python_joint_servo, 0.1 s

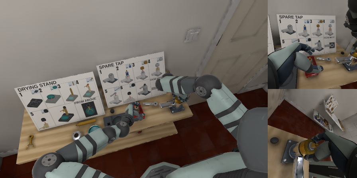R joints 113 -17 21 69 71 -57 91, 489 -158 105, 1 1 -100, -53 -85 -1, 43, tips 6 11 104, 19 68 106, 5 66 105, -8 36 46. L joints 108 60 46 132 3 31 -21, 463 99 156, 12 -75 -65, -99 -16 1, 54, tips 13 -6 104, 20 -73 106, 5 -73 105, -8 -34 55. Torso joints 778. Base. Camera 109 218 909, 55 -13 -83, -28 -96 -3
right.servo_j([1.964, -0.288, 0.364, 1.196, 1.237, -0.996, 1.590])
right.gripper.move(0.043)
right.move_thumb(0.006, 0.011, 0.104)
right.move_index(0.019, 0.068, 0.106)
right.move_middle(0.005, 0.066, 0.105)
right.move_ring(-0.008, 0.036, 0.046)
left.servo_j([1.888, 1.043, 0.806, 2.301, 0.045, 0.543, -0.366])
left.gripper.move(0.054)
left.move_thumb(0.013, -0.006, 0.104)
left.move_index(0.020, -0.073, 0.106)
left.move_middle(0.005, -0.073, 0.105)
left.move_ring(-0.008, -0.034, 0.055)
torso.move(0.778)
base.move(0.000, 0.000, 0.000)

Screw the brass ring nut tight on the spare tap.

right.servo_j([1.961, -0.285, 0.356, 1.187, 1.237, -1.000, 1.588])
right.gripper.move(0.044)
right.move_thumb(0.008, 0.012, 0.104)
right.move_index(0.019, 0.068, 0.105)
right.move_middle(0.005, 0.067, 0.105)
right.move_ring(-0.008, 0.035, 0.047)
left.servo_j([1.895, 1.213, 0.739, 2.289, 0.009, 0.470, -0.481])
left.gripper.move(0.073)
left.move_thumb(0.013, 0.005, 0.104)
left.move_index(0.020, -0.083, 0.106)
left.move_middle(0.005, -0.083, 0.105)
